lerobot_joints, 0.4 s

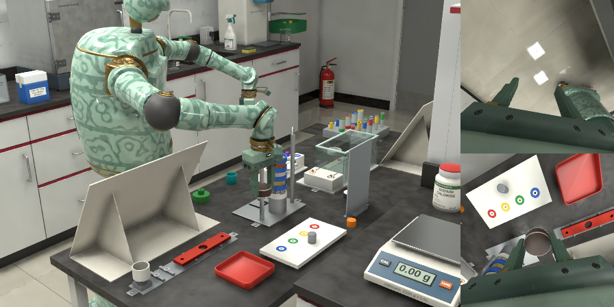R joints 91 66 -97 102 112 -93 115, 457 -373 167, 1 0 -100, -78 -63 0, 47. L joints 73 71 -94 67 114 -73 15, 432 580 69, 1 0 -100, -1 -100 0, 73. Torso joints 340. Base. Camera 411 -1768 794, -3 94 -35, 100 2 -3
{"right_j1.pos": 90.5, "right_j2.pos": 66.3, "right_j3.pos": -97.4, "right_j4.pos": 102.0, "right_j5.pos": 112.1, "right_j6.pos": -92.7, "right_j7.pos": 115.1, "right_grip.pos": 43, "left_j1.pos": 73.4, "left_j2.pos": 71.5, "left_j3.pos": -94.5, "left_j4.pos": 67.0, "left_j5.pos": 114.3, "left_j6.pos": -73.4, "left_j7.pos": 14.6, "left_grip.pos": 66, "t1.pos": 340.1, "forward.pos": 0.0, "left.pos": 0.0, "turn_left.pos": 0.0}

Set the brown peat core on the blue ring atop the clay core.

{"right_j1.pos": 99.8, "right_j2.pos": 53.3, "right_j3.pos": -98.1, "right_j4.pos": 95.0, "right_j5.pos": 122.4, "right_j6.pos": -101.2, "right_j7.pos": 117.2, "right_grip.pos": 31, "left_j1.pos": 73.5, "left_j2.pos": 71.5, "left_j3.pos": -94.5, "left_j4.pos": 67.0, "left_j5.pos": 114.3, "left_j6.pos": -73.4, "left_j7.pos": 14.6, "left_grip.pos": 66, "t1.pos": 339.8, "forward.pos": 0.0, "left.pos": 0.0, "turn_left.pos": 0.0}
